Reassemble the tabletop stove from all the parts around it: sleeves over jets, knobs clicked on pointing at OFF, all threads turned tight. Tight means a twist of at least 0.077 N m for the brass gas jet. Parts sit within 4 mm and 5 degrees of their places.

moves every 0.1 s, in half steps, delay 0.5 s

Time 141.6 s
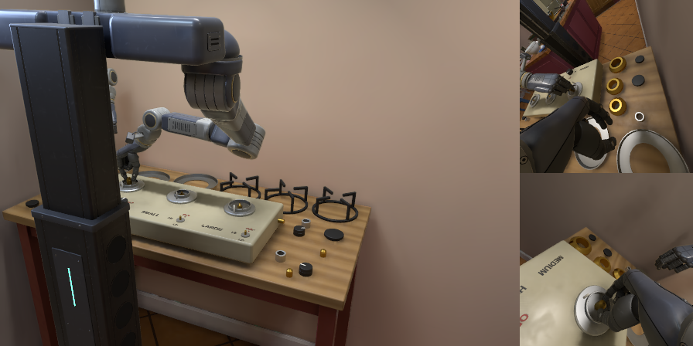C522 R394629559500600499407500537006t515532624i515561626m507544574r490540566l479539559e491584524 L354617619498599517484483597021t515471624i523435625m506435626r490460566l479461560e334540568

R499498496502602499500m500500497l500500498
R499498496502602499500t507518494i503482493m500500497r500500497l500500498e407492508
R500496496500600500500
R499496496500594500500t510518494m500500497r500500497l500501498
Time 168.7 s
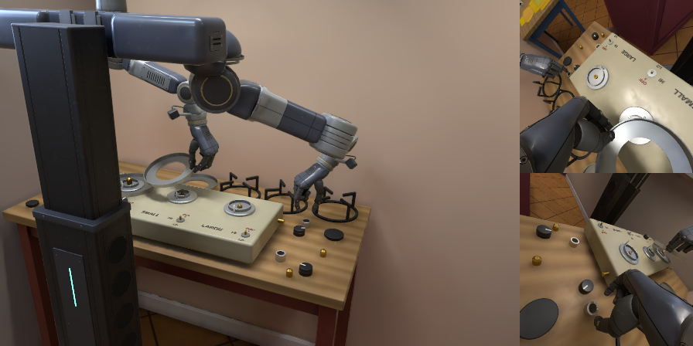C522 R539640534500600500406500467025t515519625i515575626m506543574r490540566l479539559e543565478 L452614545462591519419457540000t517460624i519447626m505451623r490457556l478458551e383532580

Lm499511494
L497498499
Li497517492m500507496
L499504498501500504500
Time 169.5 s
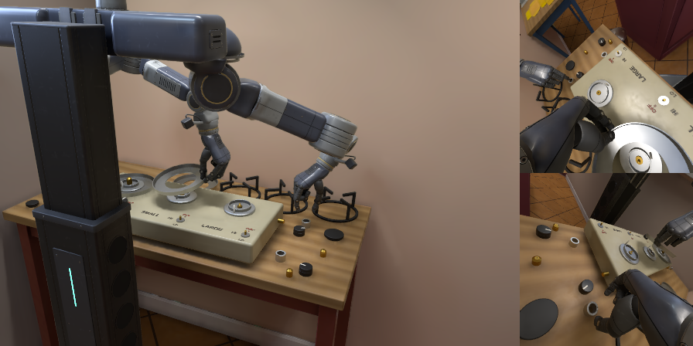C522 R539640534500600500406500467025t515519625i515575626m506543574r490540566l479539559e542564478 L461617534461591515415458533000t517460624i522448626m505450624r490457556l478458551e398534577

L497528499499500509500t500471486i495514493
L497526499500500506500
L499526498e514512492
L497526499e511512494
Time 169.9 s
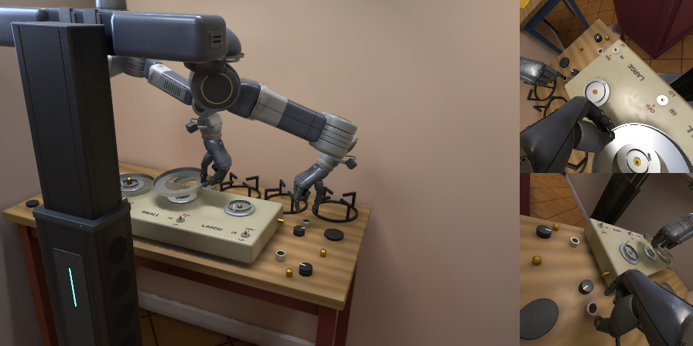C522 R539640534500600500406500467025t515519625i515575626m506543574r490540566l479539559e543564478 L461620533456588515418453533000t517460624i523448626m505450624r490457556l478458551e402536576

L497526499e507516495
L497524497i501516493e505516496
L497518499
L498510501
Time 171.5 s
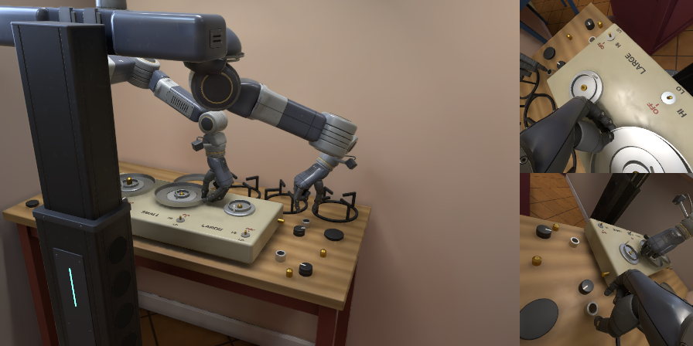C522 R539640534500600500406500467025t515519625i515575626m506543574r490540566l479539559e542564478 L461633533450585514421448533000t514460624i524449625m506448625r490457556l478458551e406544573

R500510496t500504499i500496499 Lt500485494i498507497m500504498
R502520495502500499500t501509499i501491499m500500498r500500498l500500499 L497496499t501500500i500501500m500501500
R500526496t500504499i500496499m500501500r500500499l500499500 Lt500501500i500498500m500499500
R499526498t500499500i500501500m500500501r500500501 L497492499t500502500i500497500m500497500
R497526499r500500501l500500501 L497472499t500503500i500496500m500496500
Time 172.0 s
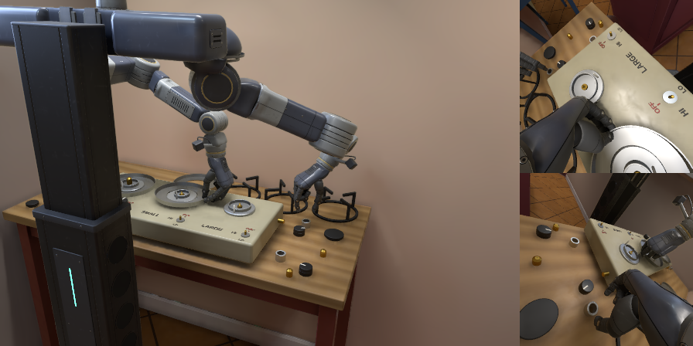C522 R539640534500600500406500467025t515519625i515575626m506543574r490540566l479539559e542564478 L461634534450585514421448533000t514460624i524449626m505449625r490457556l478458551e406545573

R497524499m500500501 L493454505499498498500t500507500i500489500m500491500r500501502l500501501
R497520499 L470450528500494494500t500508500i500488499m500490500r500502504l501503503e447464524
R497514499e497504508 L446456555498490490500i500492500m501492501r500501503l501502506e411464532
R496506500 L433468571498488488500t501503500i500497500r500501506l500501504e389472529
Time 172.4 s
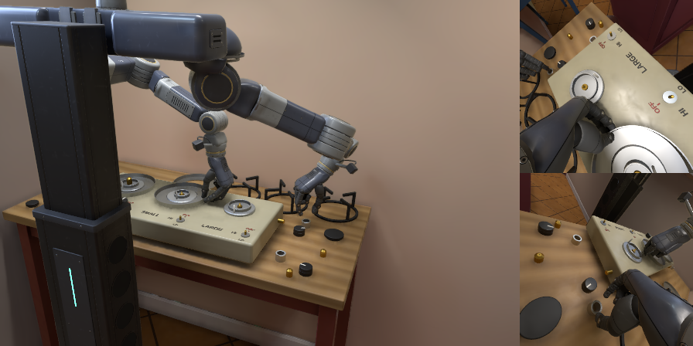C522 R540644533500600501406500467016t515525624i516569625m506543573r490540565l479539559e542566478 L461633534450585514421448533000t514462625i524448626m505448625r490457556l478458551e406544573

L429478576496488489500l500500502
L429486576496488489500r500501505l500500502
L430488576498488488500e382494498
L430490576499488487500e386492488
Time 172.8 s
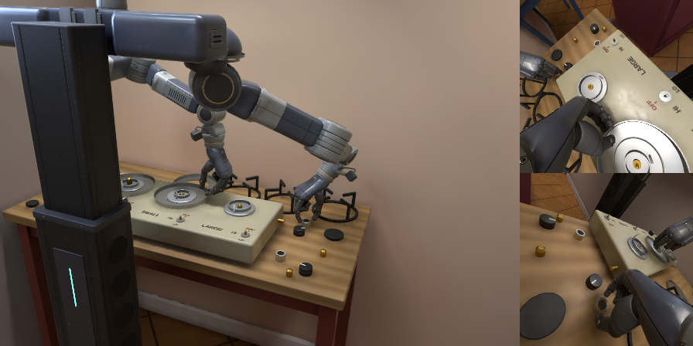C522 R540649533500600501406500467021t515521624i516572625m506543574r490540566l479539560e540569480 L461627535451586513420449533011t514467624i524441626m505442625r490458557l478458551e401539576

L429488576500488489500r500500501l501500502e392496479
L427488577500488489500e396504473
L429488576499488487500e406506467
L429490576499488487500l500501501e415508462
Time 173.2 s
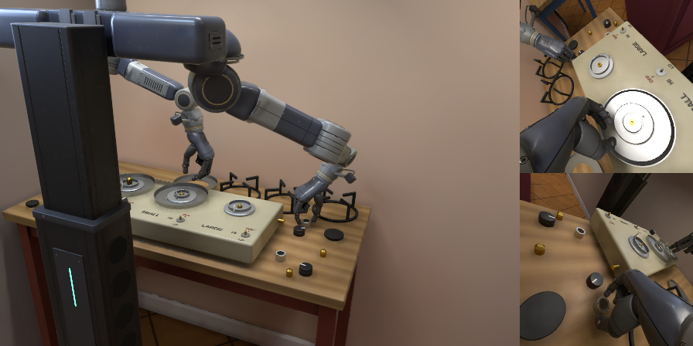C522 R540650533500600501406500467022t515521624i515572625m506543574r490540566l479539560e540569481 L445620553458591506413458525021t515471624i524435626m506436626r490460564l478460556e375536581

L429490576500488489500e425514460
L430488576500488489500e436518460
L430488576499488487500e445516461
L430488576501488487500e454516464
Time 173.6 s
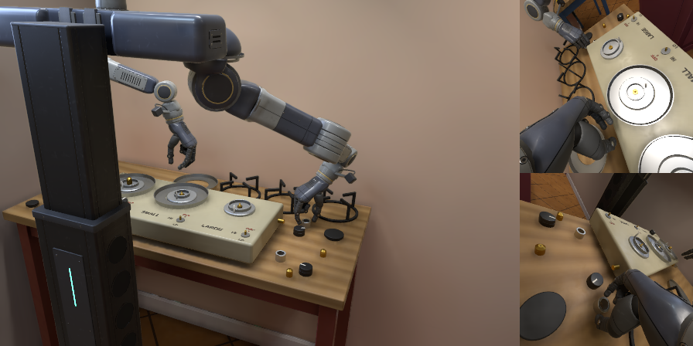C522 R540650533500600501406500467022t515521624i515572625m506543574r490540566l479539560e540569481 L430618569466594503407466517021t515471624i524435626m506436626r490460566l479460559e351535576

L430490574502488489500e464522469
L430490574502488489500e473522474
L429490576502488489500e482520481
L430488576502488489500
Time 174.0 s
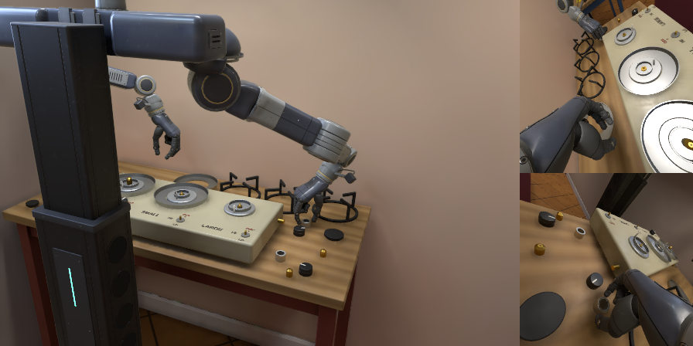C522 R540650533500600501406500467022t515521624i515572625m506543574r490540566l479539560e540569481 L417616584474597500404474510021t515471624i524435626m506436626r490460566l478461559e333537567

L430488574502488489500
L431490571504488488500
L436490567505488490500e506514504
L450492553503490492500e509506507
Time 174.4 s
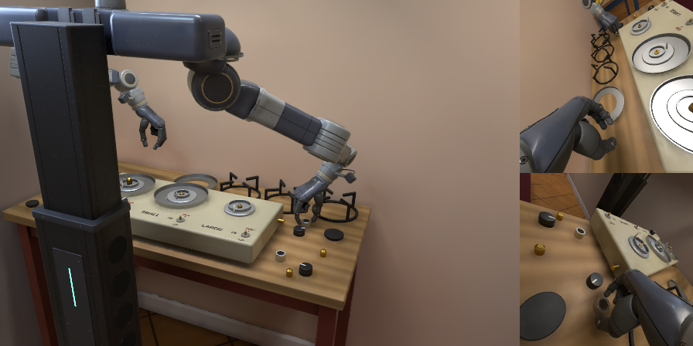C522 R540650533500600501406500467022t515521624i515572625m506543574r490540566l479539560e540569481 L401614603485599498401485499021t515471624i524435626m506436626r490460566l478461559e324541560

L465492537502492493500e509506507
L483496517e506504504
L495498504502498499500
L499498498
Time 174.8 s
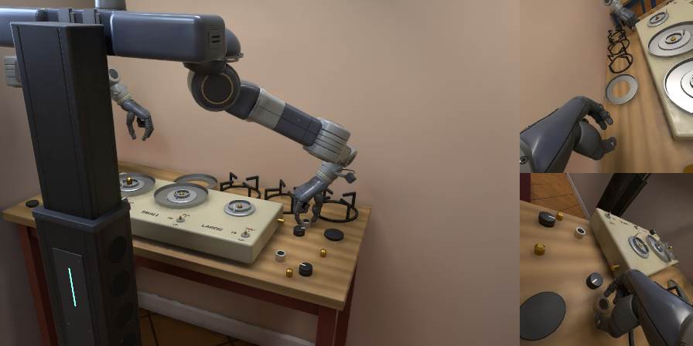C522 R540650533500600501406500467022t515521624i515572625m506543574r490540566l479539560e540569481 L387612618493600498401493491021t515471624i524435626m506436626r490460566l478461560e322547557

hold
hold
hold
L501498497
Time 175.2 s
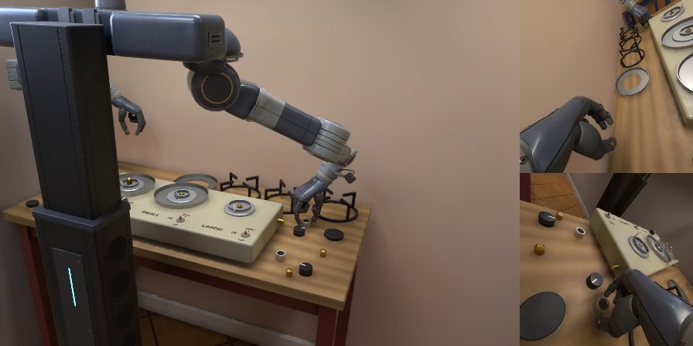C522 R540650533500600501406500467022t515521624i515572625m506543574r490540566l479539560e540569481 L378611629500600500401500484021t515471624i524435626m506436626r490460566l478461559e323548557

L503498497
hold
hold
hold
Rt500505500i499497500
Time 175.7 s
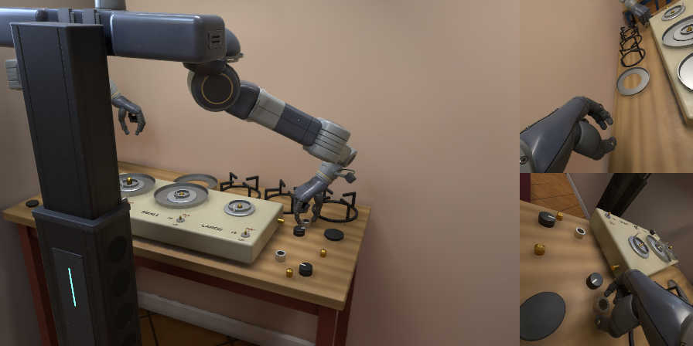C522 R540650533500600501406500467022t515521624i515572625m506543574r490540566l479539560e540569481 L378611629500600501401500484021t515471624i524435626m506436626r490460566l478461559e323548557

hold
Ri500497500
Rt500503500i500496500
Rt500503500
Ri500496500
Rt500499500i500499500
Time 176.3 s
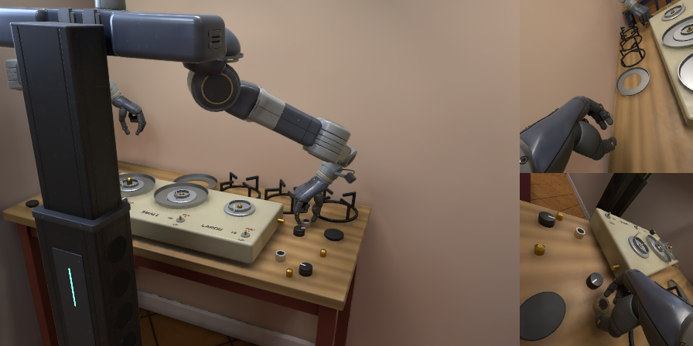C522 R540650533500600501406500467019t515523624i515571625m506543574r490540566l479539560e540569481 L378610629500600501401500484021t515471624i524435626m506436626r490460566l478461559e323548557

Rt501504499i501496499m500500499r500500499l500500499
Rt501509498i501492498m500500497r500500497l500500497
Rt501511497i501490497l501500497
R499486498i501491498m500500497r500500497
R499464496i501490498m500500497r500500497l501501498
R489440500m500500497l501500498
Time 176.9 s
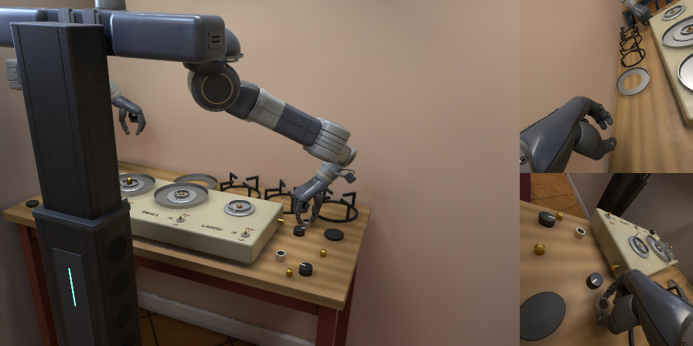C522 R540650533500600501406500467014t515527624i515568625m506543574r490540566l479539560e540569481 L378610629500600501401500484021t515471624i524435626m506436626r490460566l478461559e323548557

R475420503m500500497r500500497l500500498e517466477
R455418506m500500497r500500497l500500498
R433430509
R413452514m500500497r500501497l500501498
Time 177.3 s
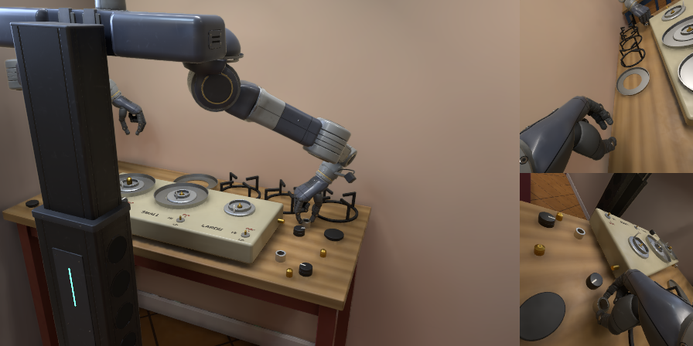C522 R540649533500600501406500467012t515528624i515567625m507544571r490540563l479539557e540569480 L378610629500600501401500484021t515471624i524435626m506436626r490460566l478461559e323548557

R403472515e498504507
R401484516m500500497l500501498e496506517
R401488514500500500500e493510522
R399490515m500501498r499501499l500501499e490514530
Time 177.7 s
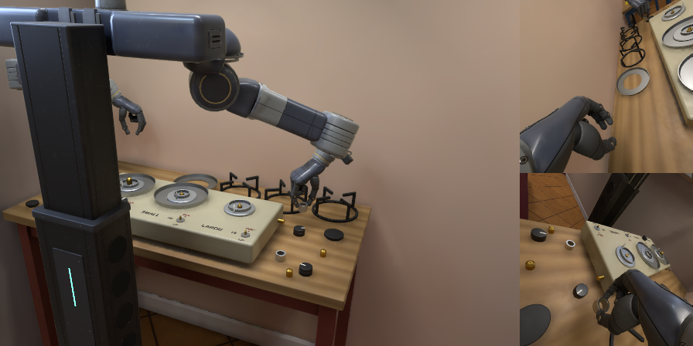C522 R535634534501600501406501467012t515528624i515566625m507544568r490540560l479540554e544563475 L378610629500600501401500484021t515471624i524435626m506436626r490460566l478461559e323548557

R399492515e489514534
R399490515e487512539
R399490515r500502499e485512544
R401490516e481512550
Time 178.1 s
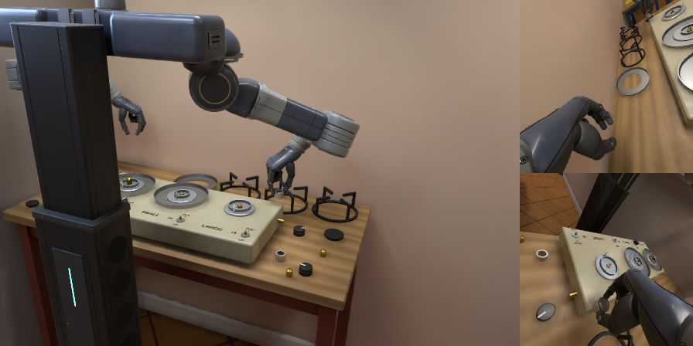C522 R515627538501600501406501467012t515528624i515566625m507544565r491541557l479541552e543563475 L378610629500600501401500484021t515471624i524435626m506436626r490460566l478461559e323548557

R401490516e478510555
R399490515e473508559
R399490515e470506563
R401490516e465506565
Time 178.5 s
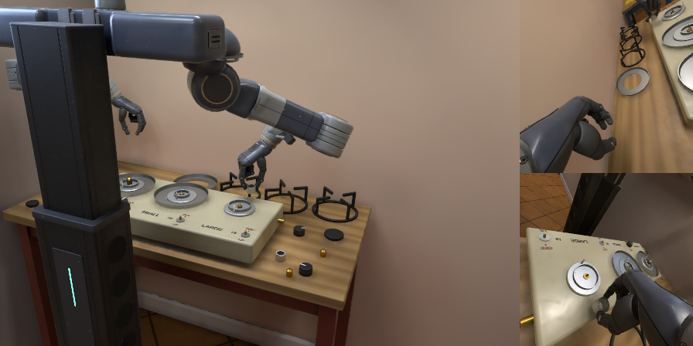C522 R493625541501600500406501467013t515528624i515566625m507545563r490541556l478542551e541566482 L378610629500600501401500484021t515471624i524435626m506436626r490460566l478461559e323548557

R401490516e458506565
R401490514e455500566
R401490514e448498567
R401490516e443498564
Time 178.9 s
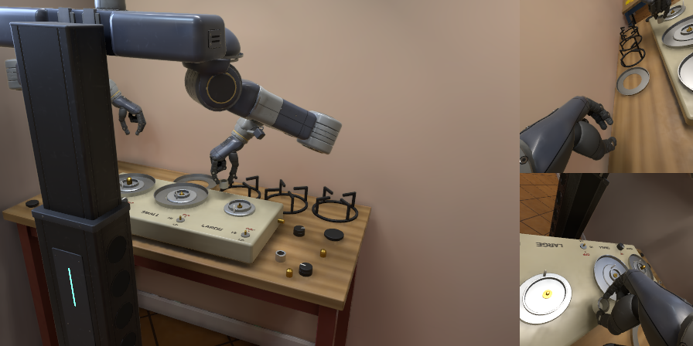C522 R473623545501600500406501467013t515528624i515566625m507545563r490543556l478542551e536568494 L378611629500600501401500484021t515471624i524435626m506436626r490460566l478461559e323548557

R401490516e438496562
R401488514e433494560
R402488514e429492555
R402490514e425492550
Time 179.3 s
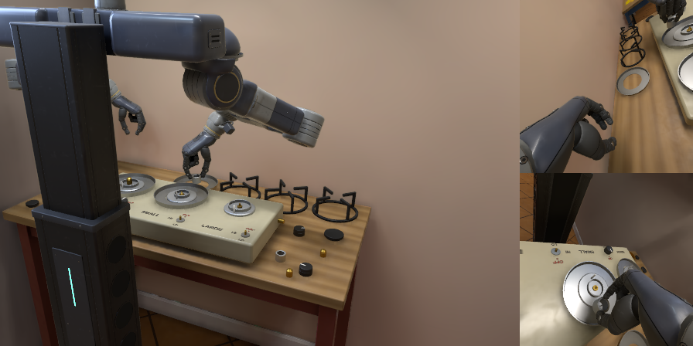C522 R448621549501600500406501467013t515528624i515566625m507545563r490543556l478542551e528568509 L378610629500600501401500484021t515471624i524435626m506436626r490460566l478461559e323548557

R401492514e419490546
R405494515e417490540
R411500513e420492531
R429508510e432498519
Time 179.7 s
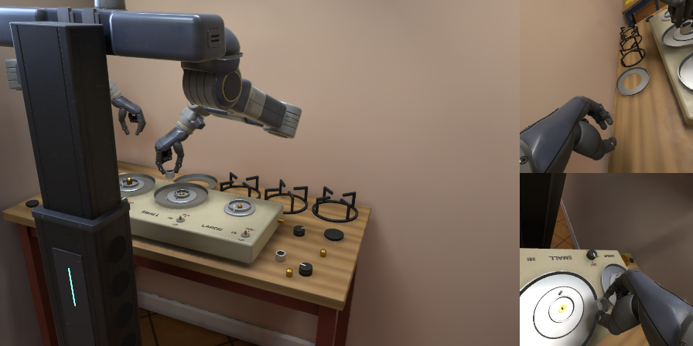C522 R429619553501600500406501467013t515528624i515566625m507545563r490543556l478542551e514567523 L378611629500600501401500484021t515471624i524435626m506436626r490460566l478461559e323548557

R455514506e454502509
R479514502
Rt500509498i502490497
hold
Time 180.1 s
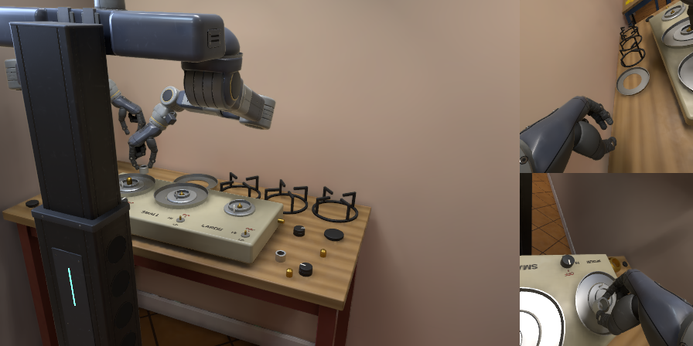C522 R407617556501600500406501467013t515528624i515566625m507545563r490543556l478542551e496565534 L378611629500600501401500484021t515471624i524435626m506436626r490460566l478461559e323548557

hold
R501500497
R501506497
R503514497
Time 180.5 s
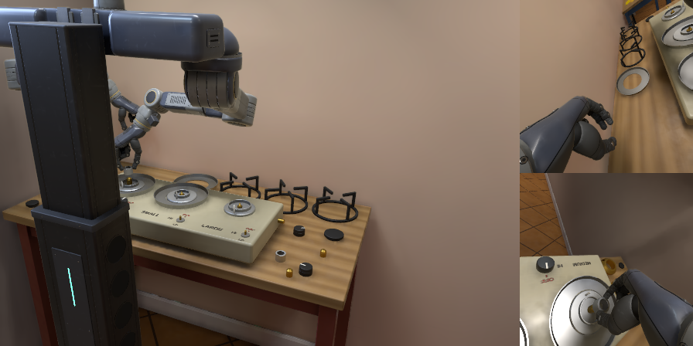C522 R393620559501600500406501467013t515528624i515566625m507545563r490543556l478542551e486564536 L378611629500600501401500484021t515471624i524435626m506436626r490460566l478461559e323548557

R503520497
R503524497
R501524497 L501498497
R501524497
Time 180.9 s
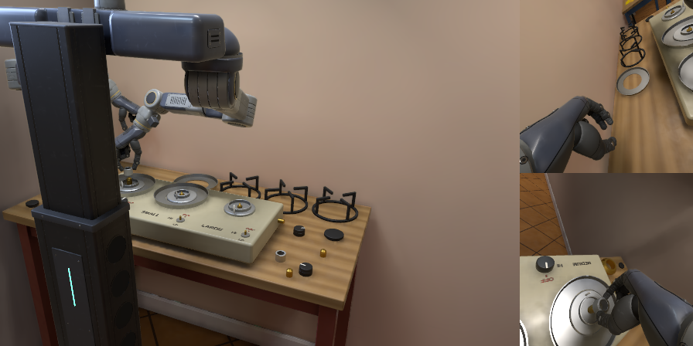C522 R394620559501600501406501467013t515528624i516566625m507545563r490543556l478542551e486565536 L378610629500600501401500484021t515471624i524435626m506436626r490460566l478461559e323548557

R500520496
R501516497
R501510497
hold
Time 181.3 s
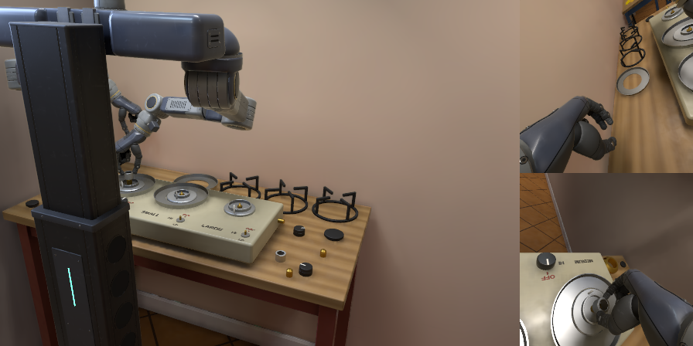C522 R394625559501600500406501467013t515528624i516566625m507545563r490543556l478542551e485567535 L378611629500600501401500484021t515471624i524435626m506436626r490460566l478461559e323548557

hold
hold
R501498497t501505499i501495499 L520506486501510502500
R501496497t501500500i500499500 L542514475499520503500
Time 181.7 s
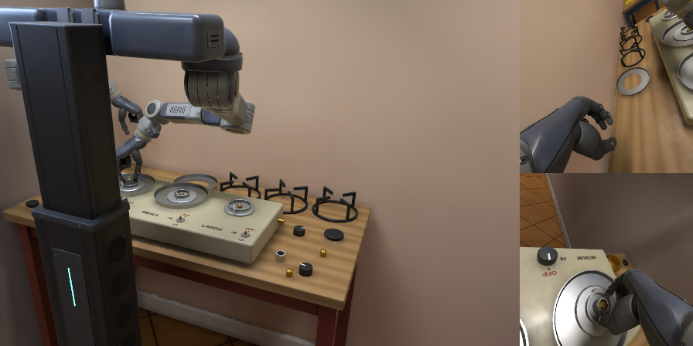C522 R394629559501600501406501467013t515528624i516566625m507545563r490543556l478542551e484569534 L378611629500600501401500484021t515471624i524435626m506436626r490460566l478461559e323548557

R501496497t500498500i500502500 L562520466500528504500
R501492497t500497500i500503500 L574522459500532504500e532508528
R501474497500502500500t500497500i500504500 L580524457500534504500e537504531
R509454496500504500500t500497500 L578524457502534506500e539508530
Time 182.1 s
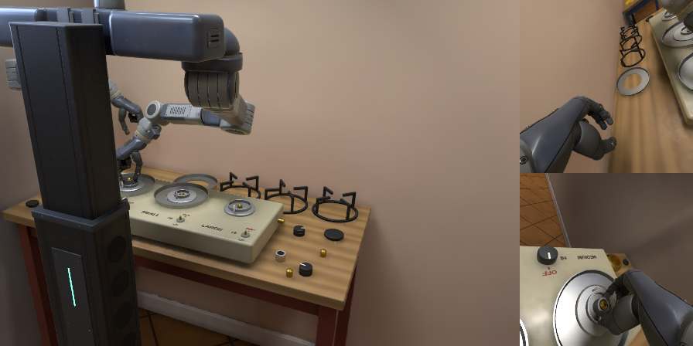C522 R394630559501600501406501467013t514528624i516566625m507545563r490543556l478542551e484570534 L378611629500600501401500485021t515471624i524435626m506436626r490460566l478461559e323548557

R542450493500512500500t500497500i500503500m500499505r500498504l501498502e553480499 L577526456502536506500e543510529
R576458486500520500500t500497500m500498507r500499504l500498505e588486484 L577526456501536504500e547512529
R601472483500522500500i499502500m500498508r500498507l500499504e604496465 L579526455501534504500e552512529
R610486480500522500500m500500506r500500504l500499503e605506449 L579526455502534506500e556512528
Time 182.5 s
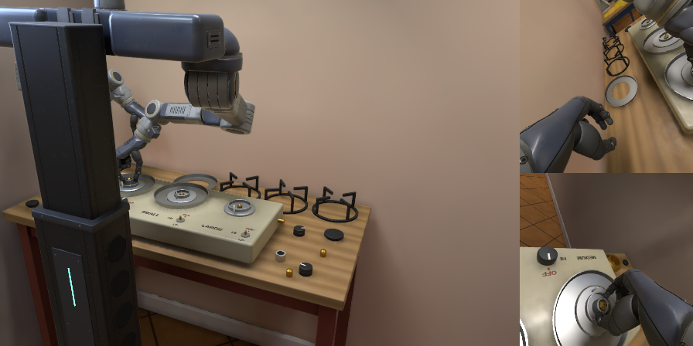C522 R394629559501600500406501467017t515525624i516568625m507545563r490543556l478542551e484569534 L392616621497600500400497506021t515471624i524435626m506436626r490460566l478461559e327550561

R610492480500524500500m499501505l500500502e599508439 L577526456502534506500e562510528
R608494480500524500500r500500502e591504431 L575526456503534503500e566512526
R609494482500522500500l501500502e585502425 L575526456503534503500e569512523
R609494482499522498500m500500501r500500502l501500502e578502417 L575526456503534503500e574512521
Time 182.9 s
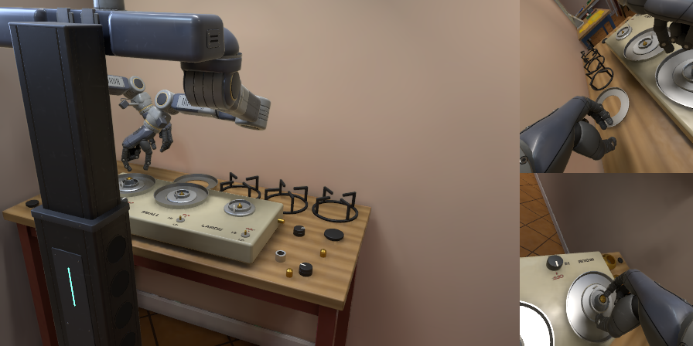C522 R405619557501600501403501477021t515521624i516572625m507543568r490542559l478540554e496566533 L408622613494600503406493532021t515471624i524435626m506436626r490460566l478461559e336551567

R611494481497524499500r500500502e569500412 L575526456503534503500e579512517
R609494482498524501500l500500502e561498406 L575528456503534503500e584512513
R609494482500522500500r500499501e554496405 L574532457503534503500e588516507
R609492482499522498500e543494405 L568534459505534502500e586518501
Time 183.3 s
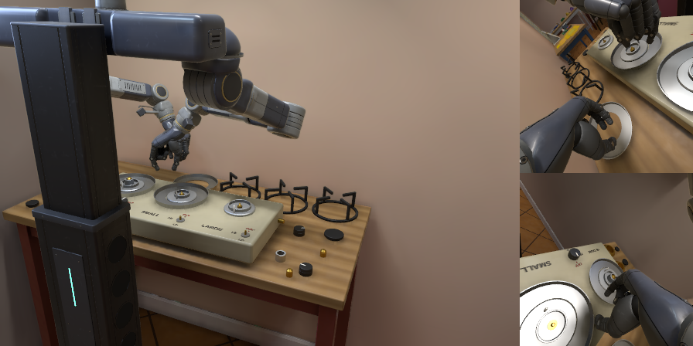C522 R429617553500600501400500495023t515521624i515573625m506543574r490541563l478540557e518567520 L425628604491599507417489555021t515471624i524435626m506436626r490460566l478461559e349553573

R611494481499524498500e534492404 L550536468505530502500e573518496
R609494482499524498500e526492406 L531532480503524501500e555514492
R606494481499522498500e518492412 L512518491
R605492484500524500500e509490417 L501504497500504500500
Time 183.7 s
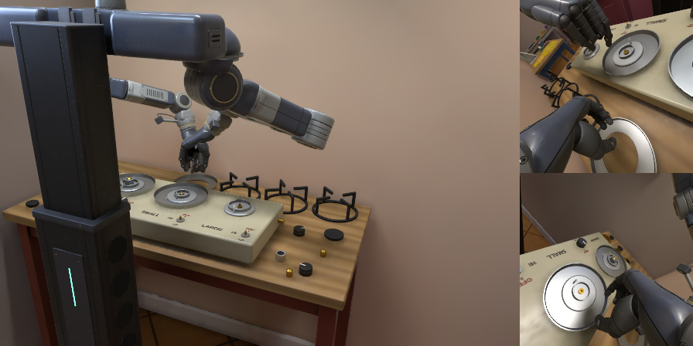C522 R452616550500600501401499513023t515521624i515573625m506543574r490541565l479539559e534567500 L442634595491599511435486575021t515471624i524435626m506436626r490460566l478461559e365556577

R608492485499524498500e505490423
R607494483499522498500e500490434
R607494483500522500500e497492441
R607494483500524500500e496490450
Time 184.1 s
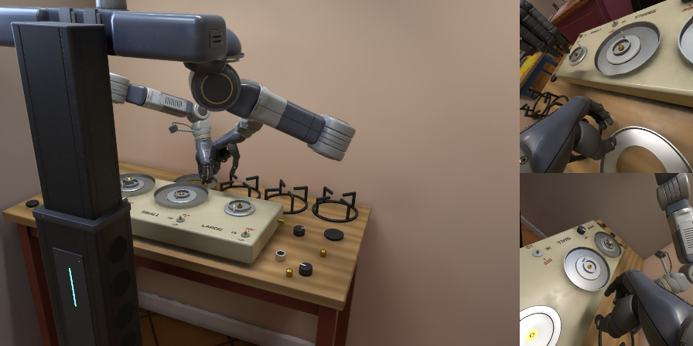C522 R474615547500600501404500528023t515521624i515573625m506543574r490540566l478539560e542566478 L451641589492598515451483585021t515471624i524435626m506436626r490460566l478461559e381559576

R607494483499524498500e495490459
R607492483499524498500e496490467
R607492483500524500500e497490475
R605494484500524500500e500490483
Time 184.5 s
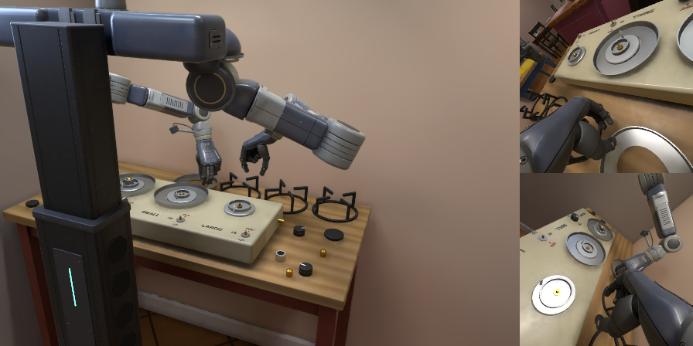C522 R500614543500600501411500546023t515521624i515573625m506543574r490540566l478539560e543564460 L452642589492598515452483586021t515471624i524435626m506436626r490460566l478461559e382560576

R599492484499522498500e500490489
R591494485499522498500e502490495
R570494488500520500500
R548496490500516500500
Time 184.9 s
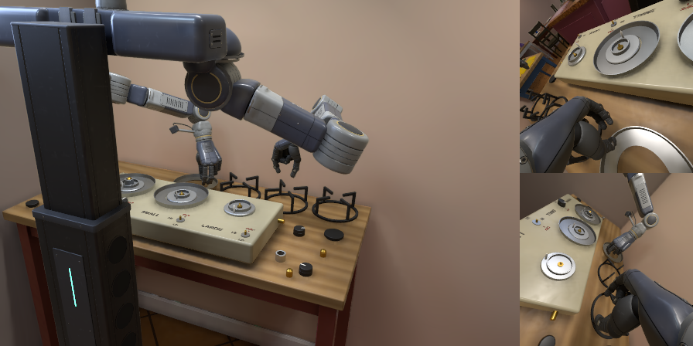C522 R521612540501600501420500560023t515521624i515573625m506543574r490540566l478539560e542562450 L452642589492598515452483586021t515471624i524435626m506436626r490460566l478461559e382559576

R524496495499510498500
R506498498
hold
hold
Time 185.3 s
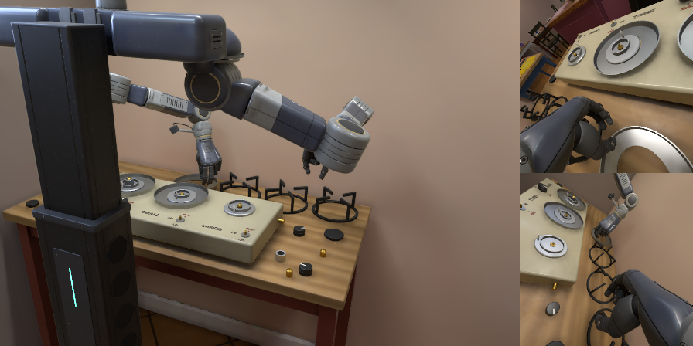C522 R546611536500600500433500574023t515521624i515573625m506543574r490540566l478539560e541560446 L452642589492598515452483586021t515471624i524435626m506436626r490460566l478461559e382559576

hold
hold
R495498498 L496500500
hold
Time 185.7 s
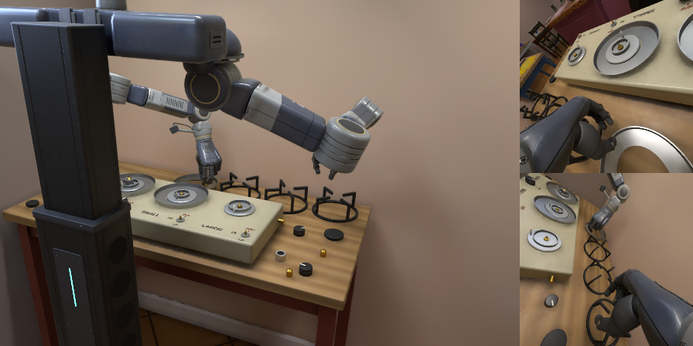C522 R551611535500600500438500578023t515521624i515573625m506543574r490540566l478539560e541560446 L452642589492598515452483586021t515471624i524435626m506436626r490460566l478461559e382560576

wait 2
L499510496
L499522496
L499530496
L499532498
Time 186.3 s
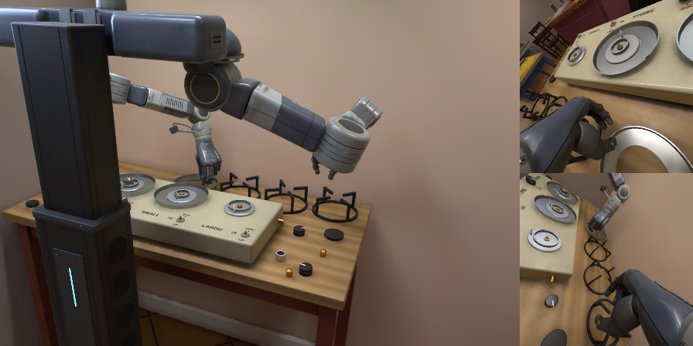C522 R550611535501600500437500578023t515521624i515573625m506543574r490540566l478539560e541560445 L452642590492598515452483586021t515471624i524435626m506436626r490460566l478461559e382560576

L499530496
L497524499
L497516499
L497510499
